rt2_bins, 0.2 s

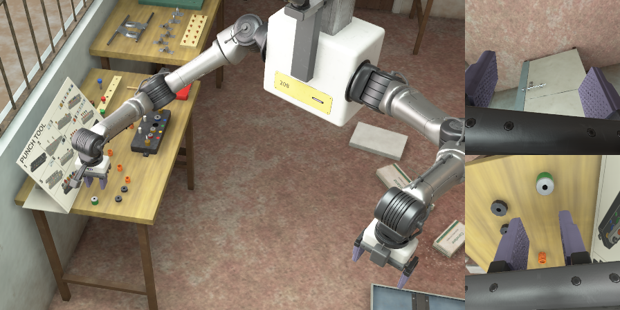R 602 -414 76, 0 0 -100, 48 -87 0, 37. L 577 511 437, 0 0 -100, 0 100 0, 94. Base. Camera 1327 685 1428, -57 -44 -70, -62 78 2

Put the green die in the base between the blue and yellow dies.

0 143 131 118 128 128 128 155 128 128 128 128 128 128 0 128 128 128
